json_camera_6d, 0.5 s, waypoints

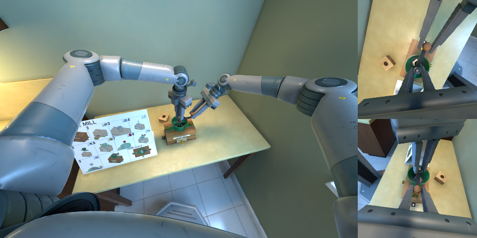R 85 -27 730, -62 63 47, -26 -72 64, 27. L 4 -14 710, 0 66 75, 69 55 -48, 23. Base. Camera 717, 0 -66 -75
{"right": {"position": [0.085, -0.027, 0.730], "rotation": [-0.741, -0.276, -0.612, -0.259, -0.724, 0.639], "gripper": 0.027}, "left": {"position": [0.004, -0.014, 0.710], "rotation": [0.726, -0.518, 0.452, 0.688, 0.546, -0.478], "gripper": 0.023}, "base": [0.000, 0.000, 0.000]}

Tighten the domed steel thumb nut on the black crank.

{"right": {"position": [0.085, -0.026, 0.730], "rotation": [-0.741, -0.274, -0.613, -0.259, -0.725, 0.638], "gripper": 0.027}, "left": {"position": [0.004, -0.014, 0.710], "rotation": [0.948, -0.240, 0.210, 0.319, 0.713, -0.625], "gripper": 0.000}, "base": [0.000, 0.000, 0.000]}
